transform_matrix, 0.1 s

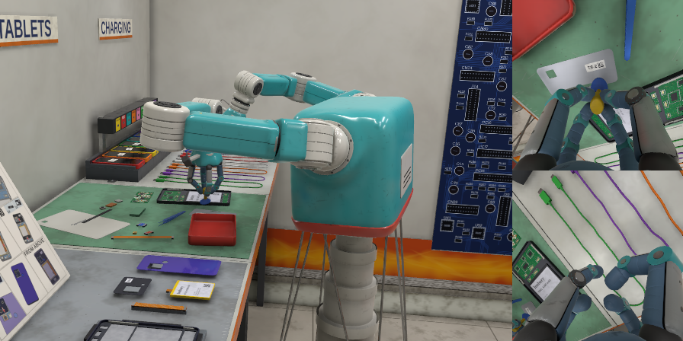R 468 -150 915, 33 12 -94, -88 -33 -35, 6, tips 0 0 123, 19 0 91, 0 19 91, -19 0 91. L 378 141 862, 2 -8 -100, 78 62 -4, 12, tips 0 12 121, 13 0 123, 0 -13 122, -12 0 121. Base. Camera -283 1464 1303, 35 -90 -25, -93 -38 4
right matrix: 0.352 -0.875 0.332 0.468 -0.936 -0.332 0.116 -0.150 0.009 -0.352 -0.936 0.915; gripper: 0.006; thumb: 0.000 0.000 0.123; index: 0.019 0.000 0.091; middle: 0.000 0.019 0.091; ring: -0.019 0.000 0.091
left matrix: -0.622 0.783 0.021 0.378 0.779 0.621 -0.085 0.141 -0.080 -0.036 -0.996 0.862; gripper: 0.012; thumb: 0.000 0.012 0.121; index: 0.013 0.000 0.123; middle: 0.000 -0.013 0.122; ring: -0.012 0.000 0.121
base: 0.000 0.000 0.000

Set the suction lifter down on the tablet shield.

right index: 0.019 0.000 0.092; middle: 0.000 0.020 0.091; ring: -0.019 0.000 0.092
left matrix: -0.722 0.690 -0.052 0.361 0.692 0.720 -0.048 0.147 0.004 -0.070 -0.998 0.862; gripper: 0.000; thumb: -0.001 -0.011 0.105; index: -0.020 0.003 0.097; middle: -0.002 0.017 0.099; ring: 0.022 0.003 0.090
